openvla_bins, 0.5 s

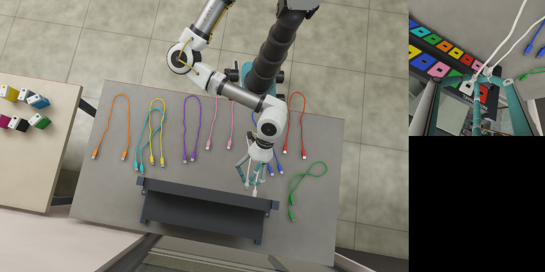R 173 172 1025, -12 73 67, 99 16 -1, 7, tips 0 -19 199, 5 2 198, -4 3 197. Base. Camera 1218, 0 -20 -98

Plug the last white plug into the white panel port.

127 130 128 130 129 130 10 128 128 128 128 128 128 128 128 128 128 128 128
